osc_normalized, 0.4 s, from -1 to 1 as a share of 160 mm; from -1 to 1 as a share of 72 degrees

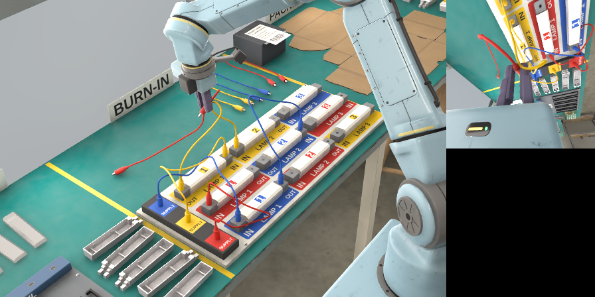R 592 -25 1004, -4 -13 -99, -98 19 1, 10. Base. Camera -180 798 1750, 53 -59 -61, -77 -64 -4

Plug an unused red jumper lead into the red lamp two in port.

[-0.161, -0.115, 0.001, -0.151, 0.044, -0.168, 0.99, 0.000, 0.000, 0.000]
